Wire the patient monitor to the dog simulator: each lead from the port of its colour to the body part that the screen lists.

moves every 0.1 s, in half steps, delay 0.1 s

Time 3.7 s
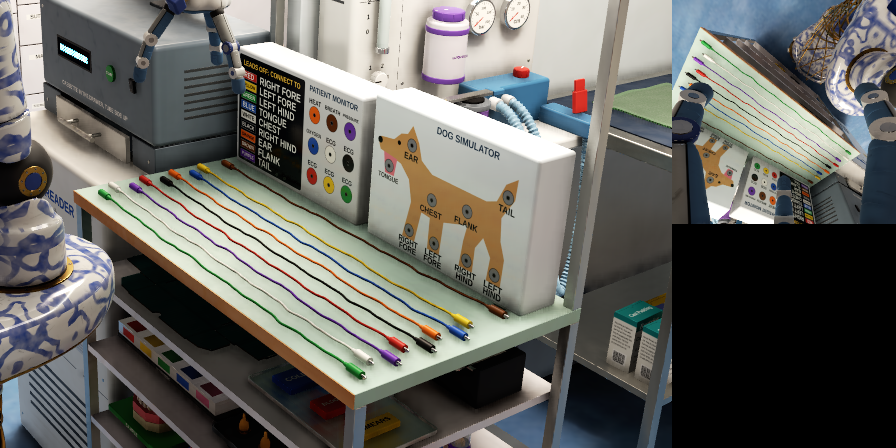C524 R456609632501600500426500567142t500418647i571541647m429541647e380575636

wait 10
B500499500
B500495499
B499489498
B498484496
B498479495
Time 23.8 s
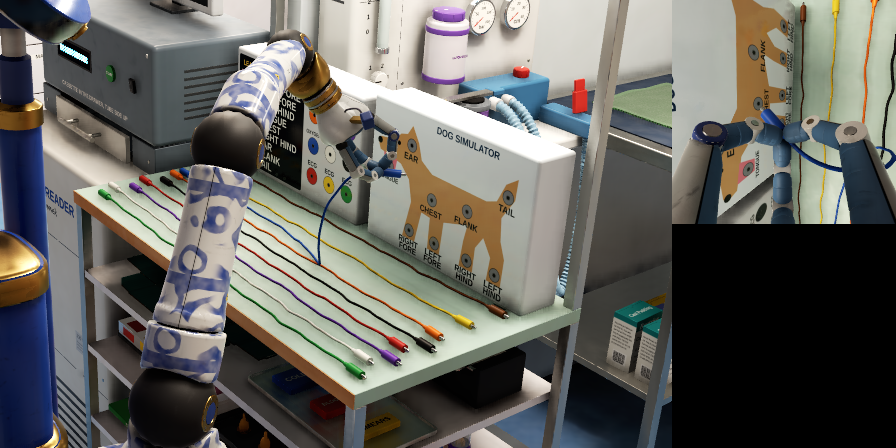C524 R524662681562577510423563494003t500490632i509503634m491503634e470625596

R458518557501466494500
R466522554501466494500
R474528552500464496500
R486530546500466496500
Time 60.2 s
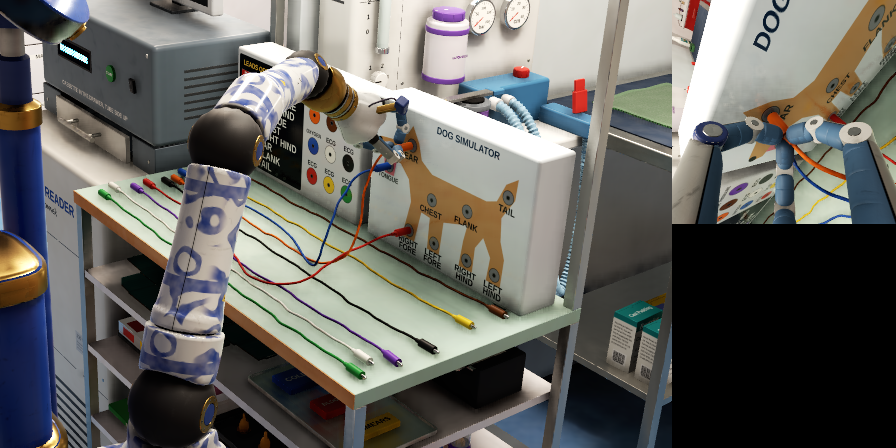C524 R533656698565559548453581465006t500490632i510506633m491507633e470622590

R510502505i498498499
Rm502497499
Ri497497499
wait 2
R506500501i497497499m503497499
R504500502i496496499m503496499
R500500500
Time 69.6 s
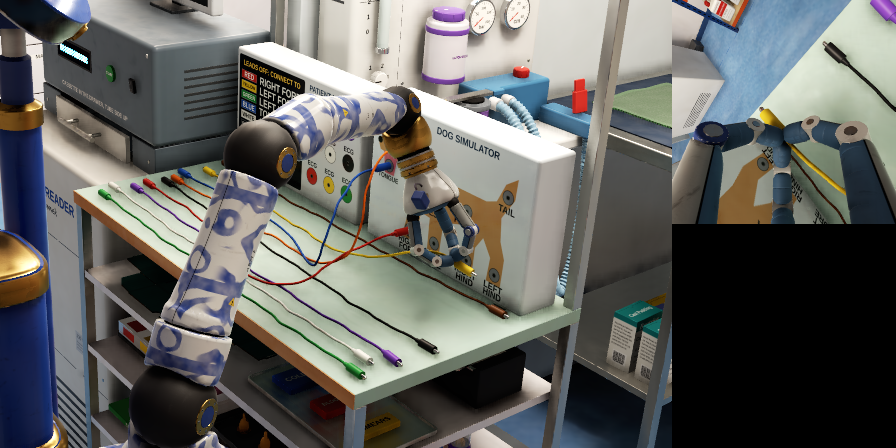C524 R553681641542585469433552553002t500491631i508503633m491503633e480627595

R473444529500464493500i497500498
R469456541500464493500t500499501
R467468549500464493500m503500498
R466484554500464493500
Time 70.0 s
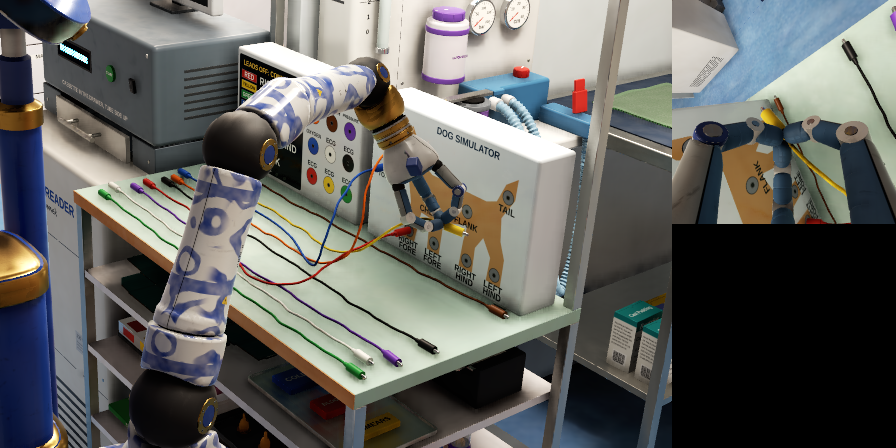C524 R548669648554582482425557533003t500490631i509503633m491503633e474622589

R464500556499464491500t500499501
R466518554499464491500m503500499
R468530551500464493500
R471540544501464494500i497500499
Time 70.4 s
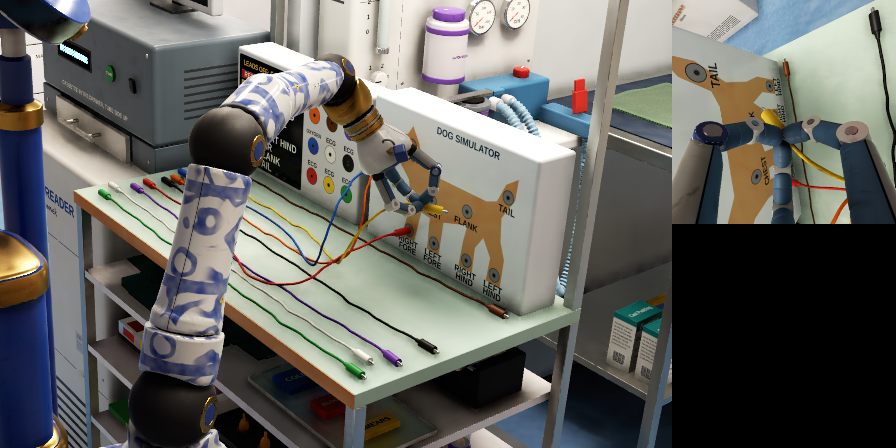C524 R540668661562578498422562511003t500490632i509503633m491503633e471621587

R475550539501464494500
R481556533500462493500
R487560529500462493500
R496560524500464493500
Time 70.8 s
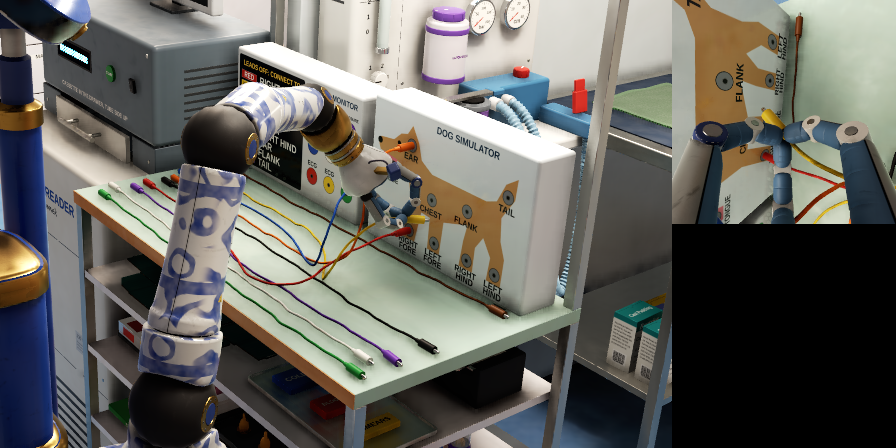C524 R535679670565575515426566489004t500490632i509504634m491503634e469620585

R503560520500464493500
R508552516501464494500
R514544515501464494500
R520532513501468494500
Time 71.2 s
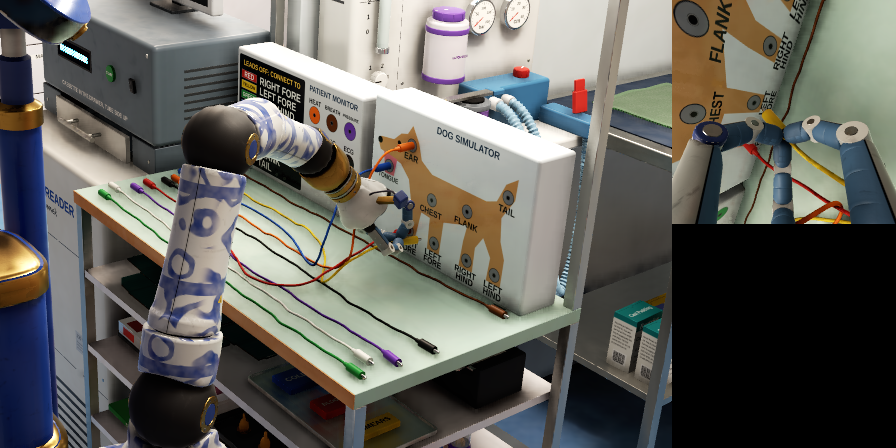C524 R535691676562571533436570470004t500490632i509503634m491503634e469620584

R522522512501474494500
R519510512501484497500
R514504508
R508502505
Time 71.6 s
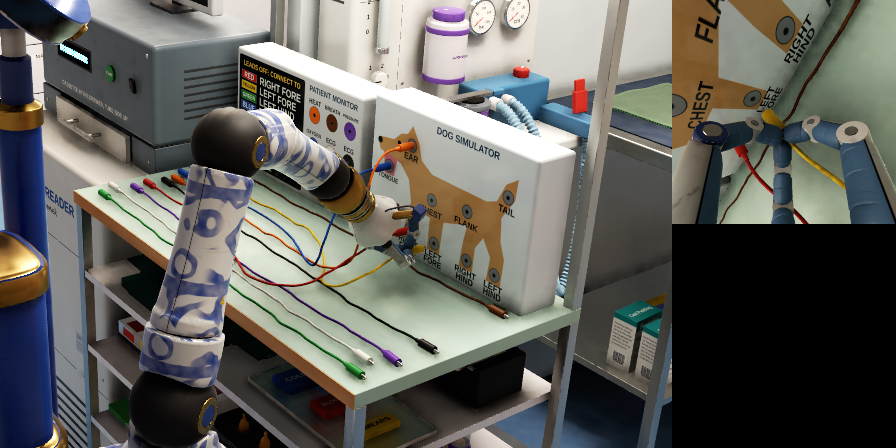C524 R539696680557569544445573458004t500490632i509504634m491503634e472620585

hold
hold
hold
hold
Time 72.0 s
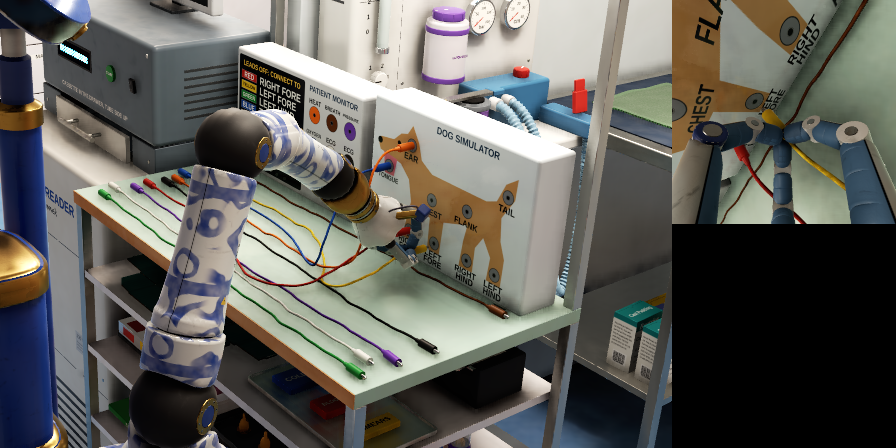C524 R540697680557569545445573458004t500490632i509504634m491503634e473621585

R504496502501500497500
R506496506
R507496507501502497500
R509496506502504496500
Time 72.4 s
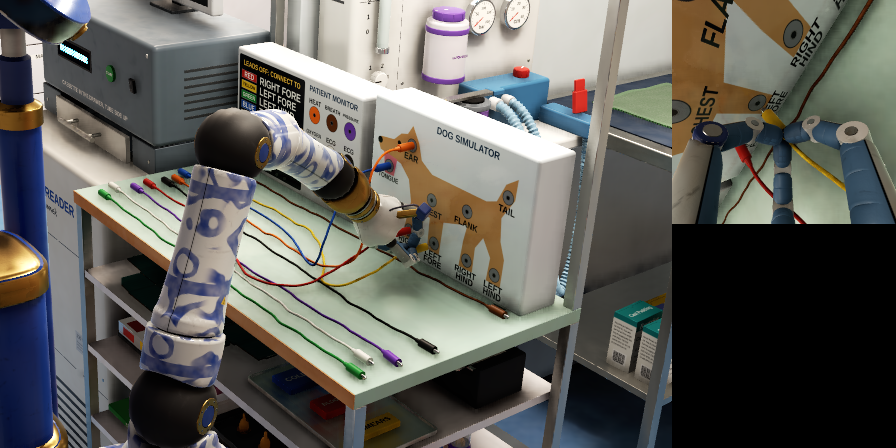C524 R541696681558568545446573458004t500490632i509504634m491503634e473621586

R506498506
R506500506
R508500505
R507500503
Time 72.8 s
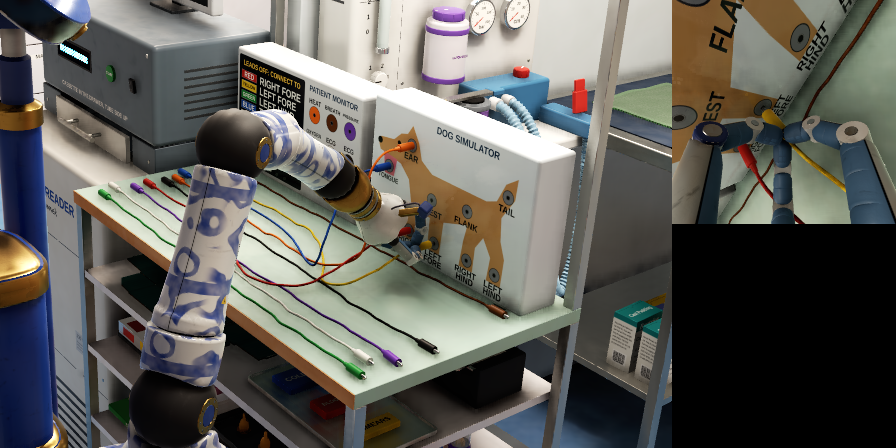C524 R543696682560567544447575460004t500490632i509504634m491504634e473622587

R507500503
R508500502
R507502503
R503504505
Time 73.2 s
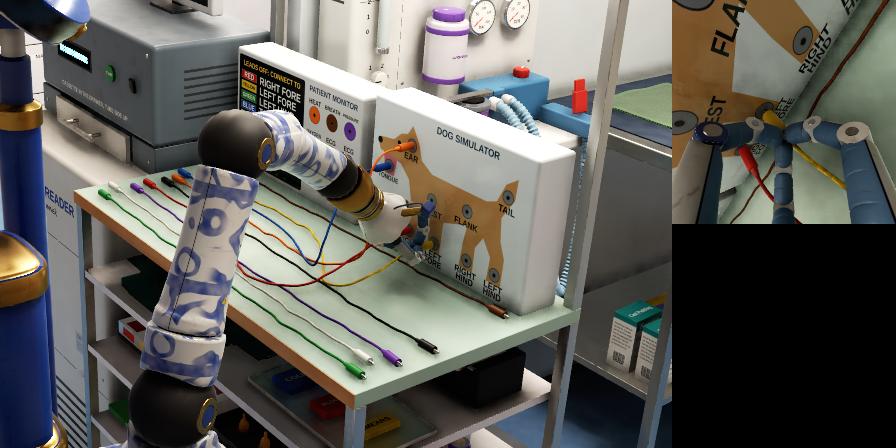C524 R544696683560567544447575460004t500490632i509505634m491505634e474622588

R503500508
R504496507
hold
R506500501i500500498m500500498
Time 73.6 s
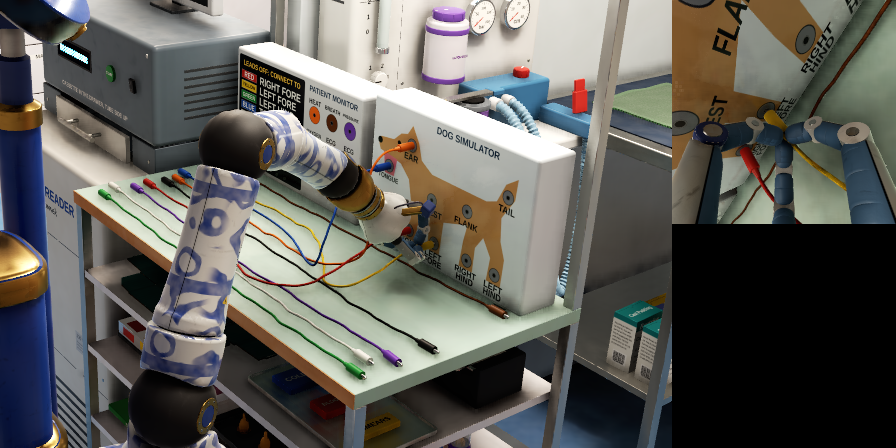C524 R544696683560567544447575460005t500490632i509506634m491505634e474622588

Ri500499498
hold
hold
Rm501499499
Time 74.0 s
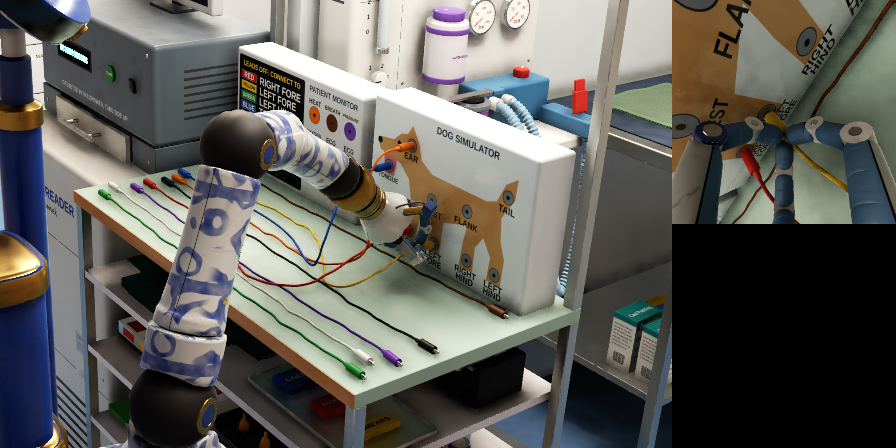C524 R544696683560567544447575460006t500489632i510506633m490506633e474622589

R503500501t500501500i498498498m502498498
R506498501504500495500t500503498i495497496m505497496
R507496503508500490500i495497497m505497497
R508498505510500486500
R509498506509500487500e474502514
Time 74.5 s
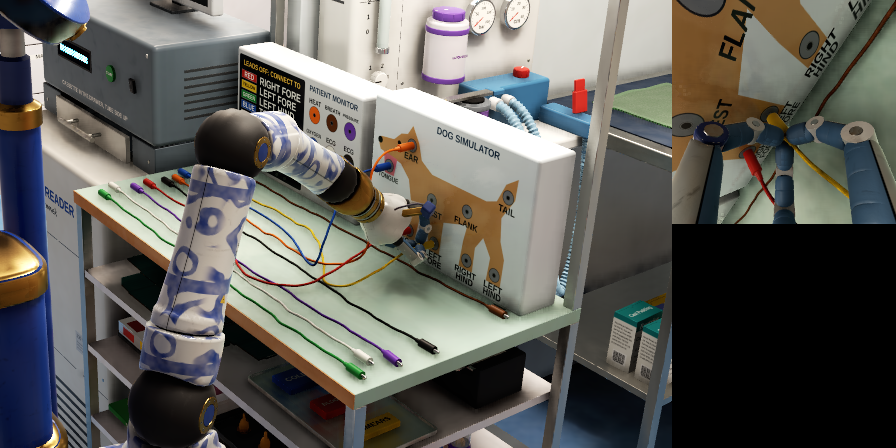C524 R545695684563562547451579463006t500491631i510506632m490506632e473622589

R510500508505500492500
R513502509
hold
hold
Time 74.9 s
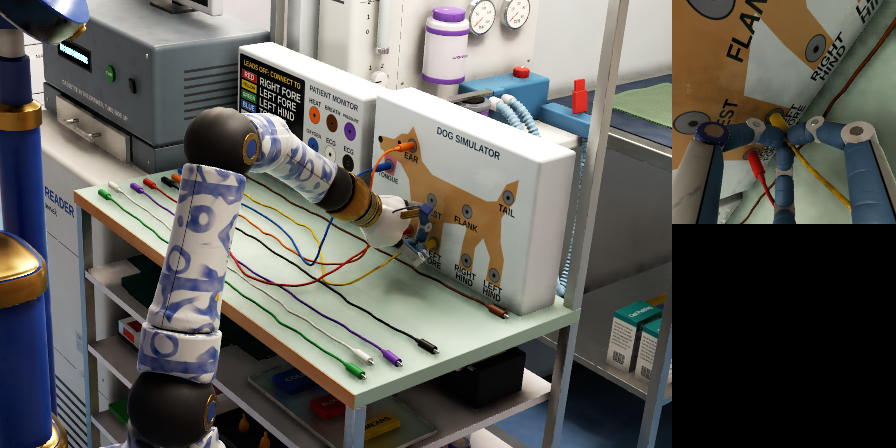C524 R545695684566557549455582465005t500492631i510506632m490506632e469622591

hold
hold
R510504505
R513506506
R515506509
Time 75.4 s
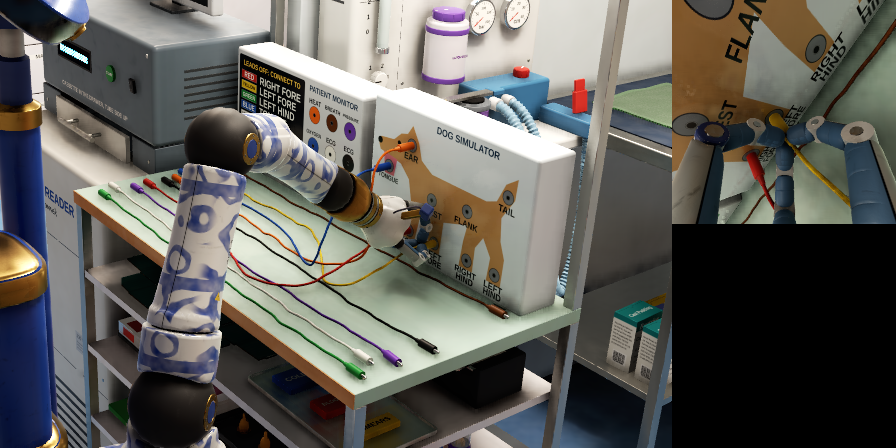C524 R546695684566557549455582465005t500492630i510506632m490507632e469623591

R516504511
hold
hold
R511502507
R508500505
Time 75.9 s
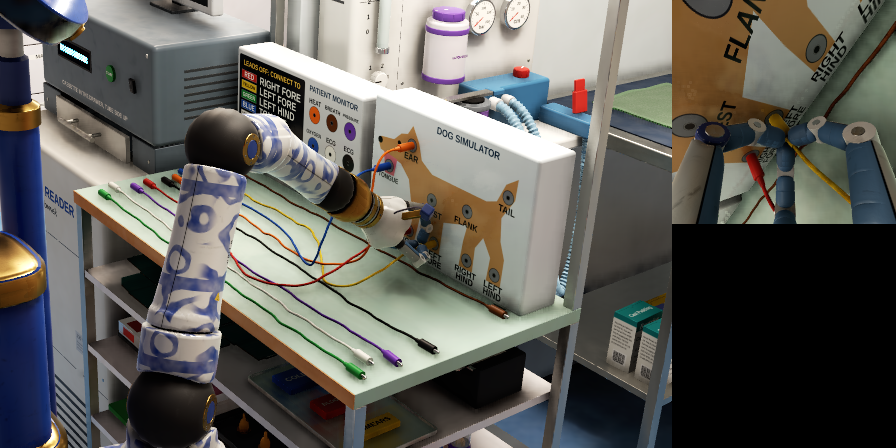C524 R546695685566557549455582465006t500492630i510507631m490508631e469623592

R503500501
R498498497
R499498498
Ri494496496m506496496
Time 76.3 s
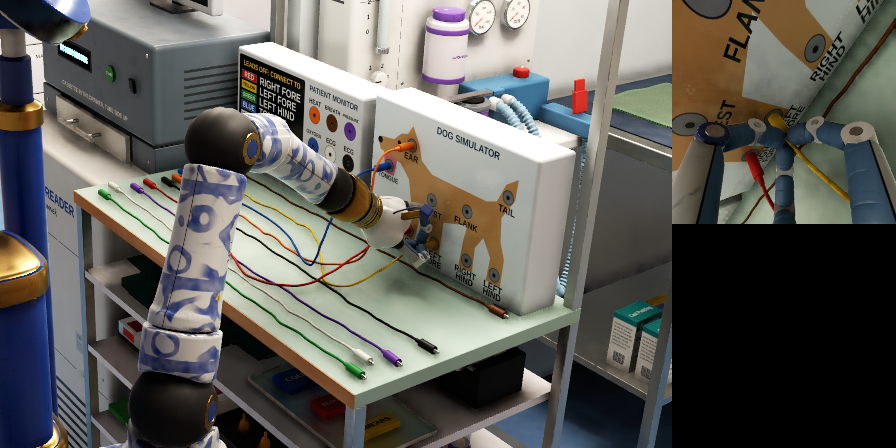C524 R546695684566557549455582465005t500492630i510506633m490506632e469622591

Ri495497497m505497497
Ri496498497m504497497
Rt500499501m504498498
Rt500497501i499500498m501499498
Rt500492502i503502500m497502500
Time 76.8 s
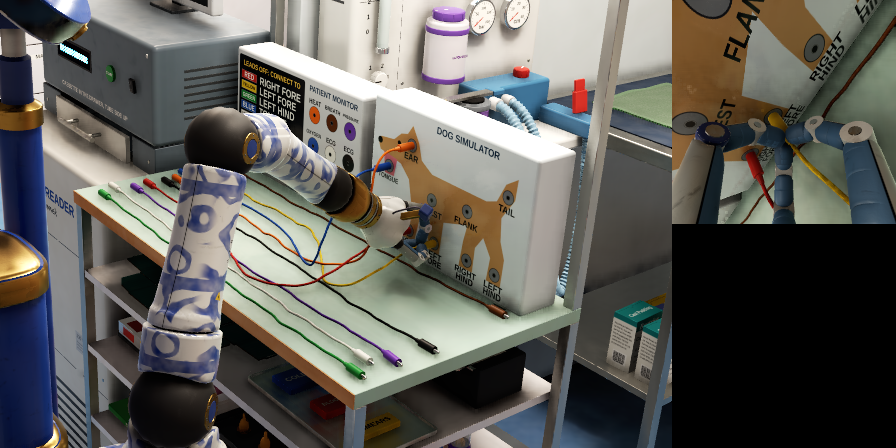C524 R545695684566557549455582465004t500492630i510505633m490505632e469622591

Rt500489502i506504500m494504500
Ri507504501m493504501
hold
Ri502501500m498501500
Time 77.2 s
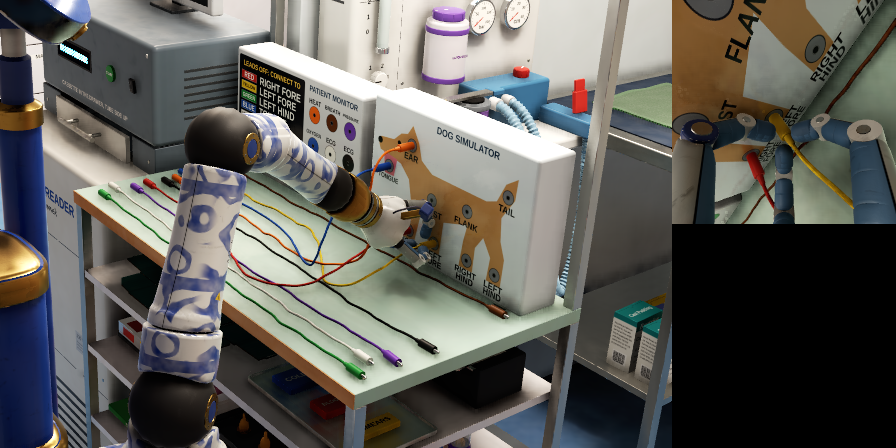C524 R546695684566557549455582466020t500482632i515509633m485509633e469622591

hold
hold
hold
R499500498
R495498496
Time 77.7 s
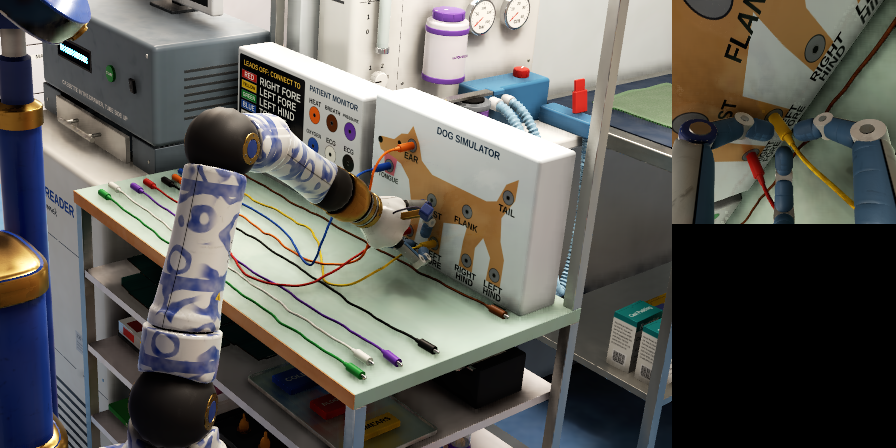C524 R545695684566557549455582466022t500481632i516509633m484509632e469622591

R490494492
R485490488
R482488483501504502500
R476488477500512504500
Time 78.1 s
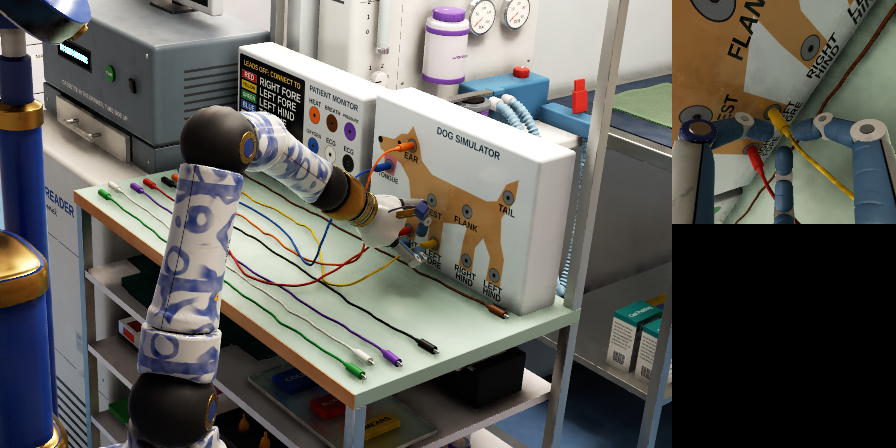C524 R543694682566557549454582466022t500481632i516509633m484509632e468621588

R473486472501520506500
R471486464501526509500
R469486458499532510500
R469486454499534510500
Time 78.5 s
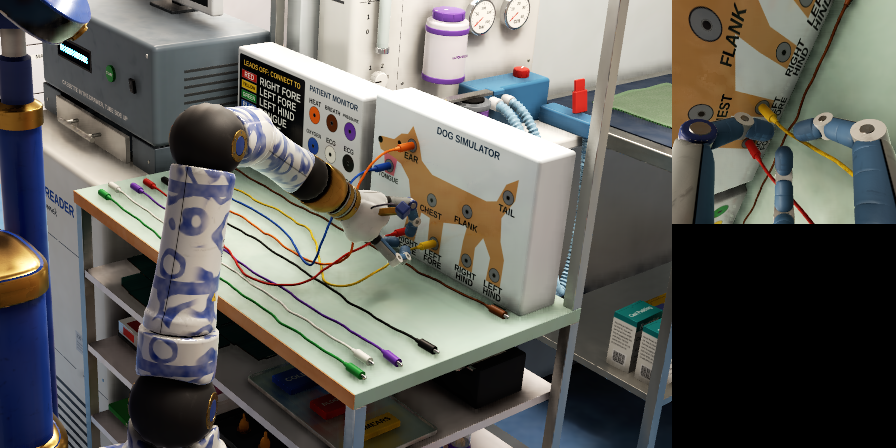C524 R537691675570560538445580475022t500481632i516509633m484509632e465619583

R468486449502534511500
R469486446502536511500
R472490444499536510500
R474492443500534512500
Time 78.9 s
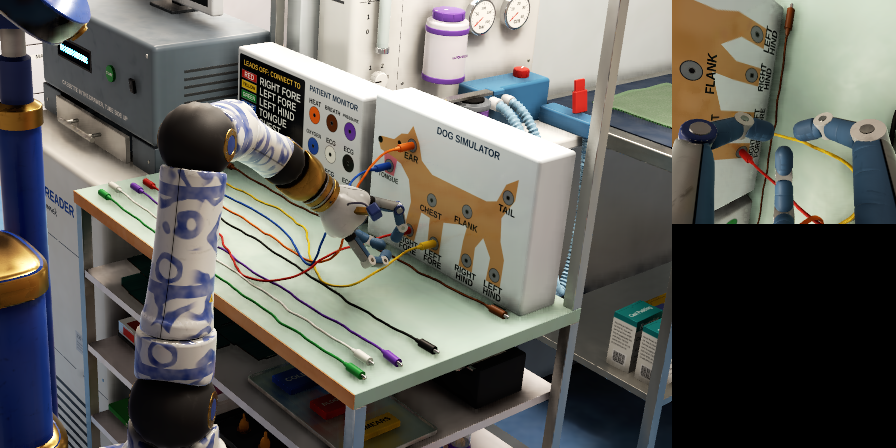C524 R530688663573566521434575492022t500481632i516509633m484509632e462617578

R474492443500534512500
R476494442500536512500
R477498441500536512500
R479498440500536512500
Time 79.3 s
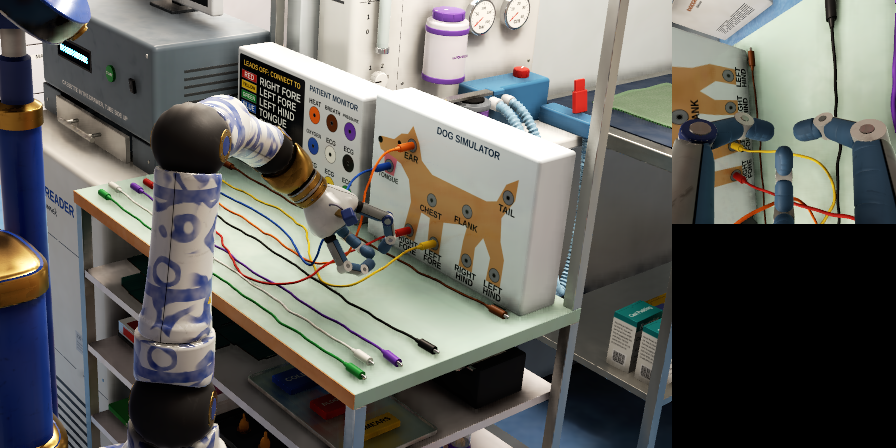C524 R524687649570572503428569511022t500481632i516509633m484509632e461616574

R479500440499536510500
R481504439499534510500
R482506438500534512500
R485510439500536512500
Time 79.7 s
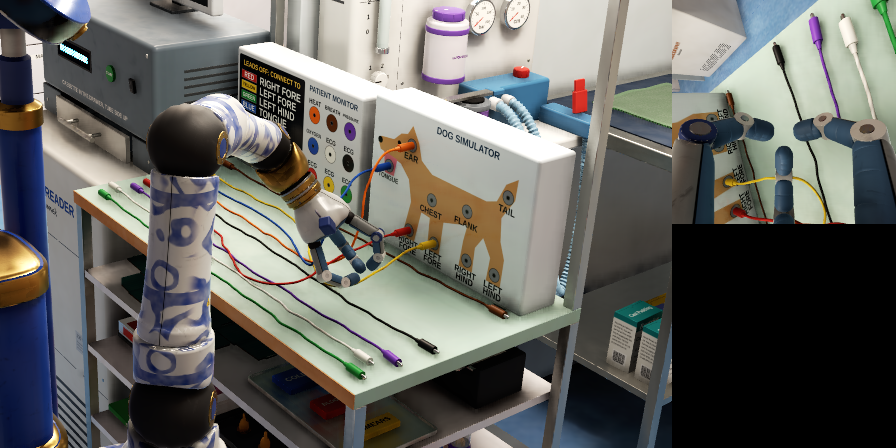C524 R519688635562577487428563530022t500481632i516509633m484509632e461615570

R486514440500536512500
R488518444500536512500
R492520449500536512500
R497522457500534512500
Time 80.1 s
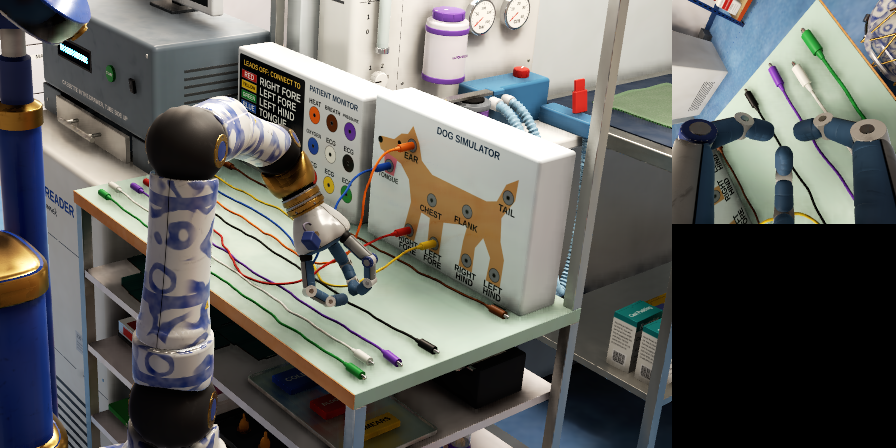C524 R515691622550582473434557549022t500481632i516509633m484509632e461614566

R499524465500534512500
R501526476501530509500
R504524483500524507500
R503518489500514504500
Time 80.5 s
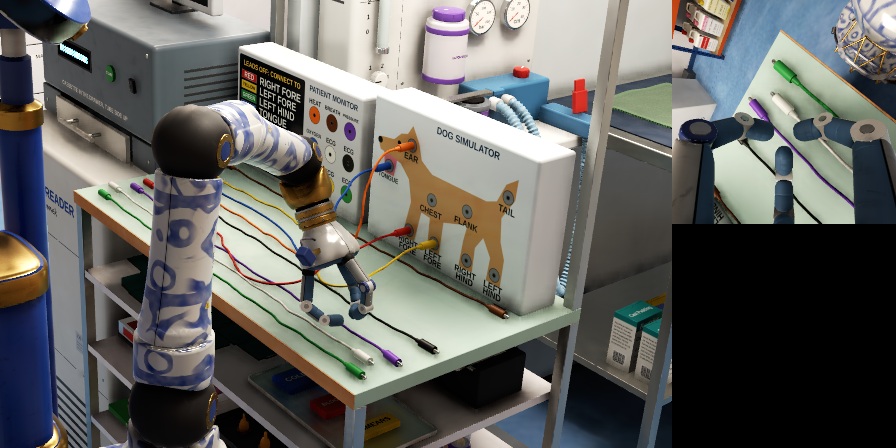C524 R515697615536586463443552564022t500481632i516509633m484509632e462615568

R501514494501506502500
R501508497501502502500
hold
hold
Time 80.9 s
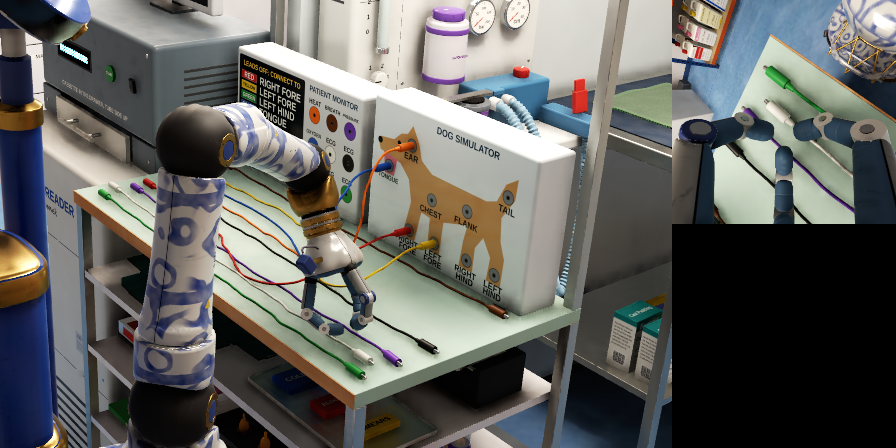C524 R515700614532586462445550567022t500481632i516509633m484509632e463615570

R507504493
R512512485
R513526483500498500500
R510536486498498501500
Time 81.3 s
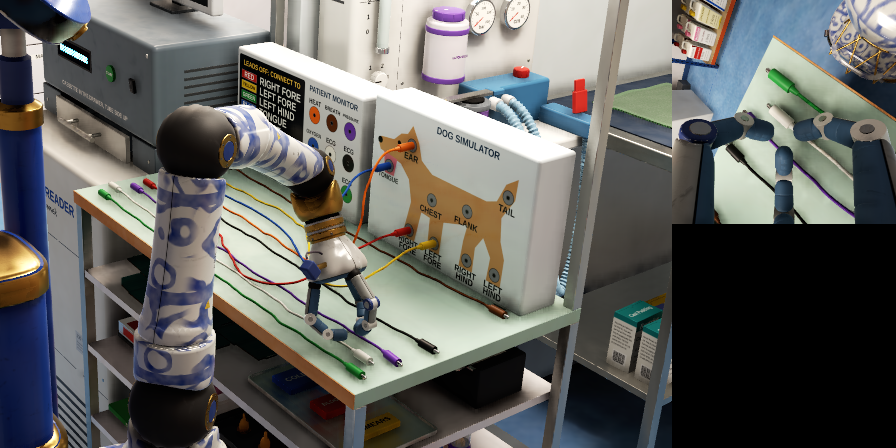C524 R517702612532587462445550567022t500481632i516509633m484509632e463615570

R507534493
R503524498
R499512498
R501508497t500503500i498500500m502500500
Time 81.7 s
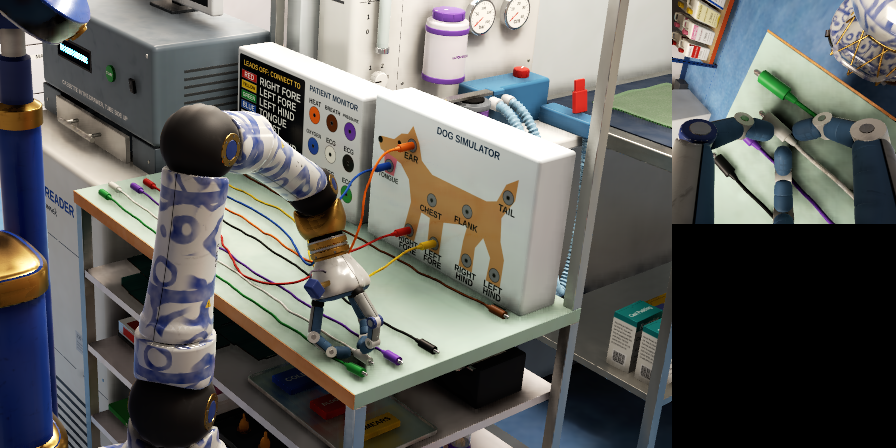C524 R518708611532587462444550566021t500481632i516508632m483508632e464616572

Rt500505500i496499501m504499501
R500508500t500505500
Rt500504500i496499500m505499500
Rt500504500i495499500m505499500
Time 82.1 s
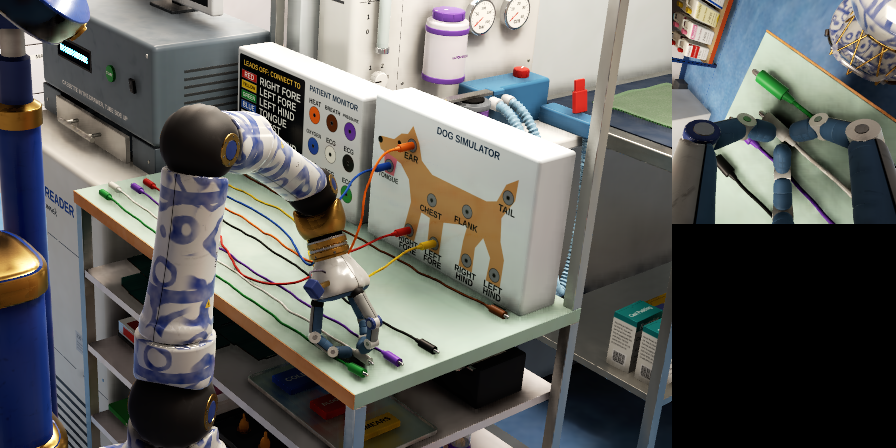C524 R518708611532587462444550566016t500483633i514506633m486506633e464616572

Rt500500499i499501500m501501500
Rt500503498i495499497m505499497
R498510501t500504498
hold
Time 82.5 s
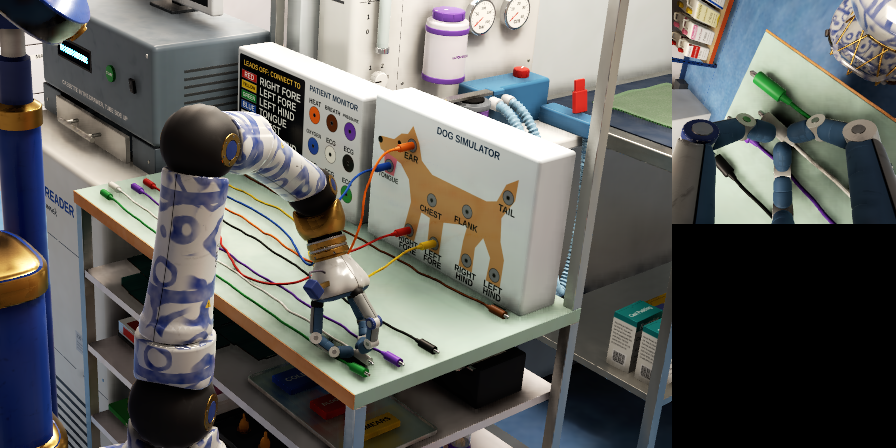C524 R518708611532587462444550566012t500483631i512505632m489505631e464616572

R500506500
R500504500
R500500500i496500499
R500498500
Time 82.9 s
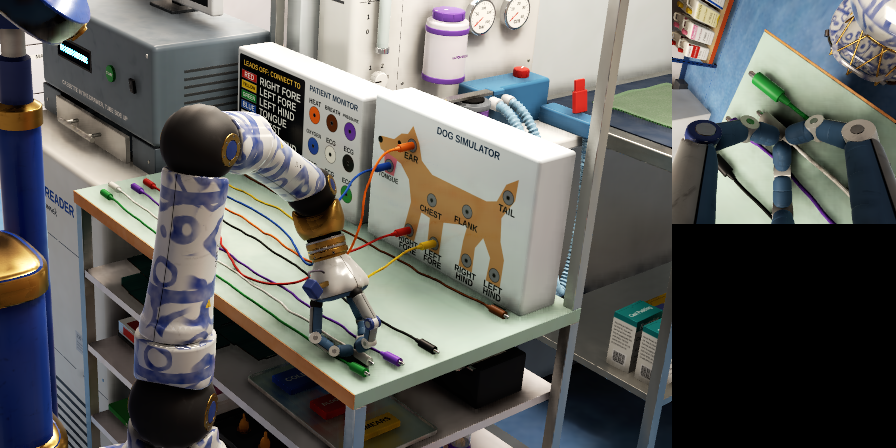C524 R518708611532587462444550566008t500486630i511504631m489504631e464616572

R500494500
R500488500t500502500i495499497m505499498
R500482500i494498497
R501478502t500503499i494497496m506497497
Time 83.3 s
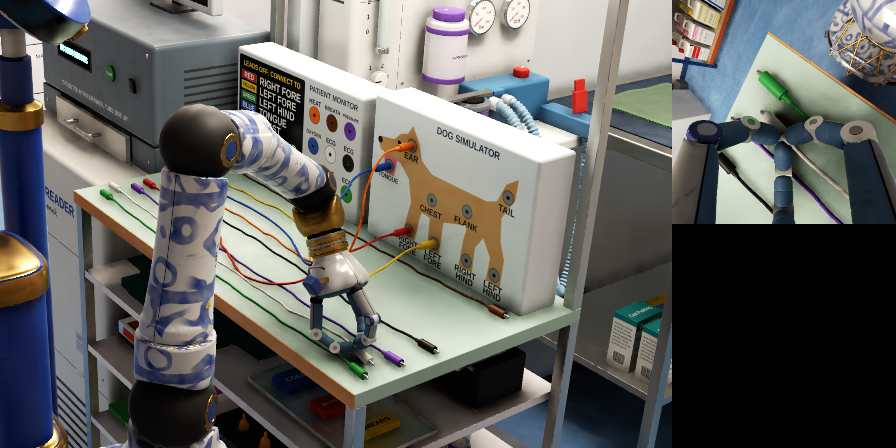C524 R518706611532586461444550566007t500487630i510505631m490505631e464616571

R503476501t500503499i493497496m507497496
R502480499t500504499i492496495m508497495
R499488498i491496494m508496494
Rt500503499i490496494m509496494
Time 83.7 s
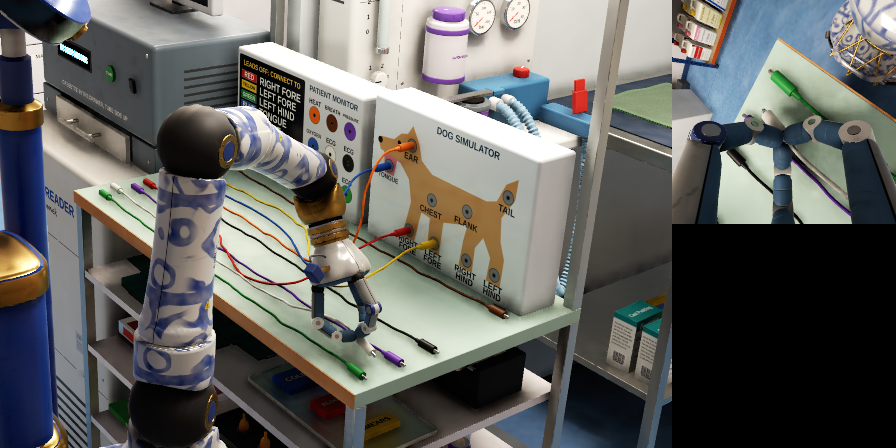C524 R518701611532586462444550566003t500491629i509503631m491503631e463615569

Rt500503499i489496493m511496493
Rt500504499
Rt500505498i488495491m512495491
Ri487495490m513495490
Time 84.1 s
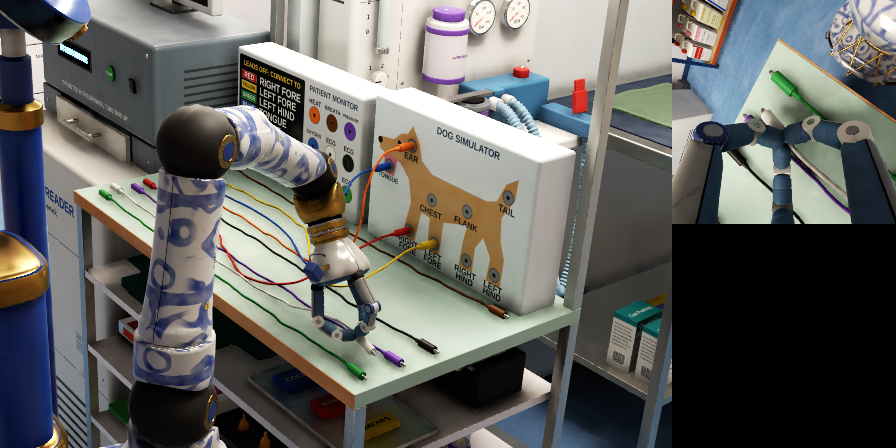C524 R518701611532586461444550566002t500492629i509503632m491503632e463615569

R504494502t500505497i486494490m514494490
R505486504t500504499i488495492m512495492
R509480506t500502499i490496493m510496493
R511476510t500502500i491497494m509497494
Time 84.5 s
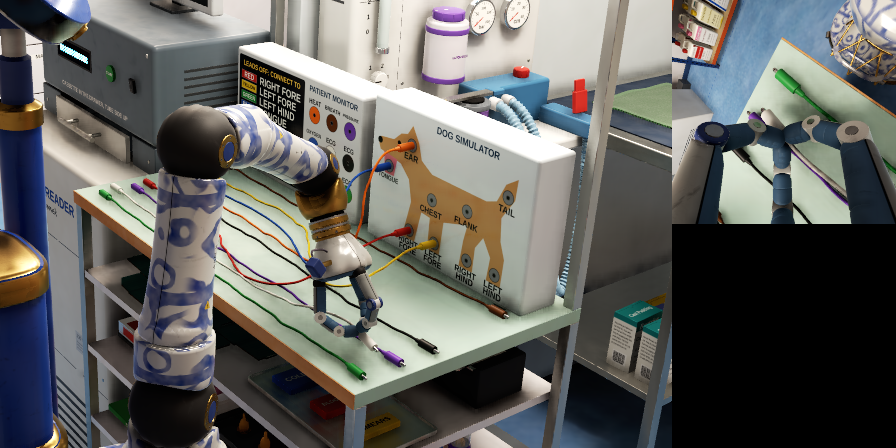C524 R518700611532586462444550566002t500492629i509503632m491503632e463615569

R517472515500498500500t500500501i493498496m507498496
R522468519500496500500i494499497m506499497
R526464526501488497500t500499501i495499497m505499497
R530462533499480494500t500499501i495499498m504500498
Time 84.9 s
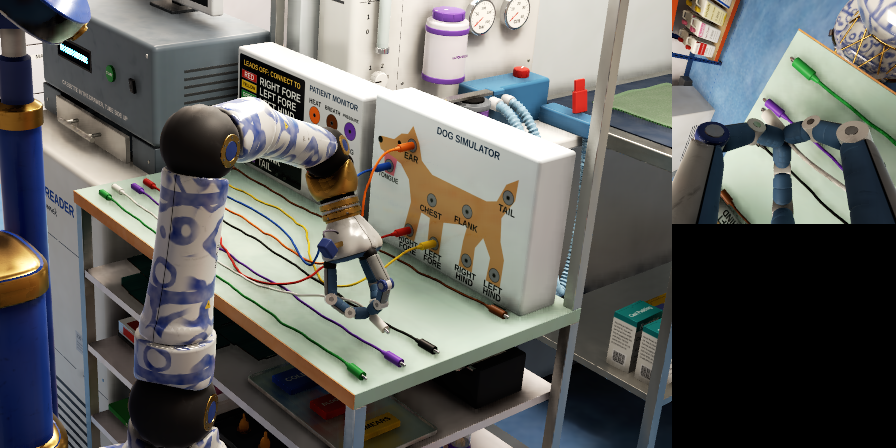C524 R522694615533587462443550565002t500492630i509503633m491503633e464615571

R533462538499472491500i496500498
R535466542500468493500t500499501
R534466543500466493500i497500498m503500498
R532468548499466491500t500499501
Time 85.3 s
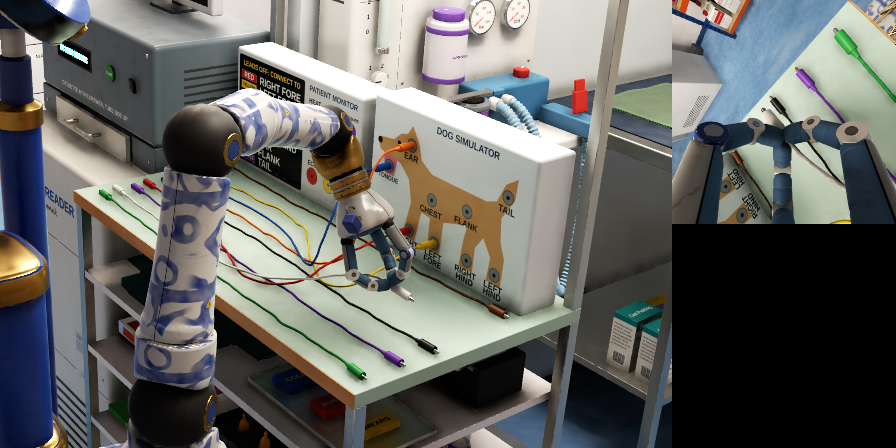C524 R530684624545584470433554551003t500491631i509503633m491503633e465616573

R529470550499466491500
R528472553499464491500t500499501i497500499m503500499
R525474555499464491500
R522476557502466492500
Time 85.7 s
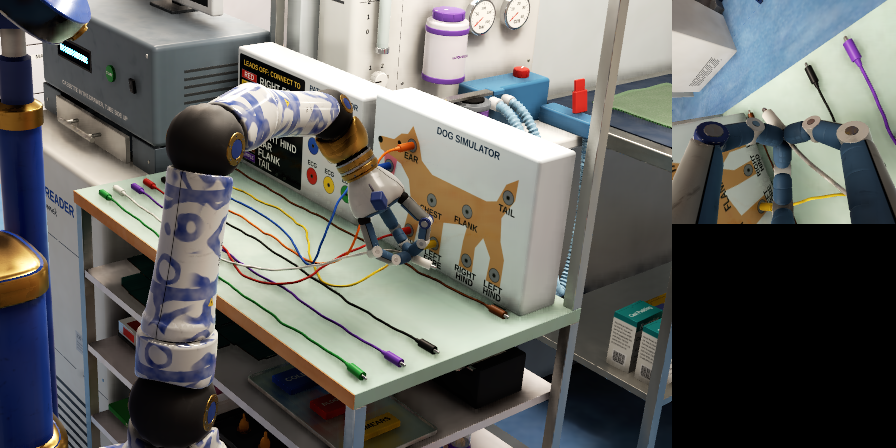C524 R537678636556581483425559531003t500491631i509504633m491504633e465616575

R515478559502466492500
R509480560499466491500
R504486563499466491500
R498490565500466493500
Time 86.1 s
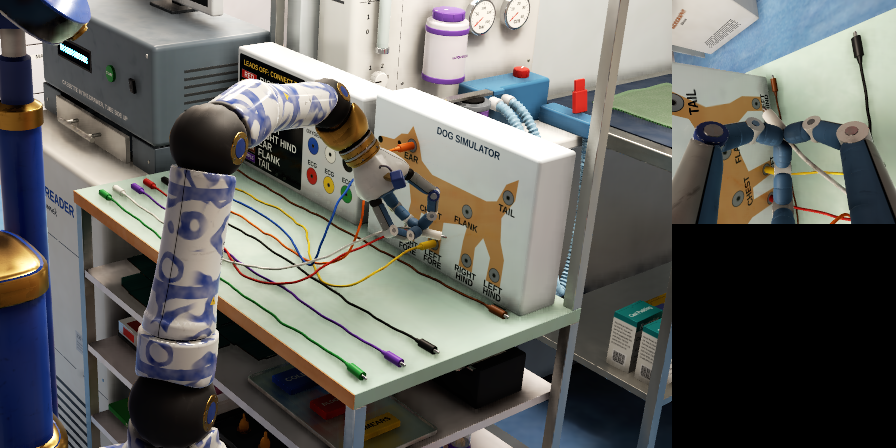C524 R541673650564577498423563511003t500490632i509504634m491504634e466617578

R488492564502466492500
R480498562502464492500
R476504560500464493500e490500506
R472508557500466493500
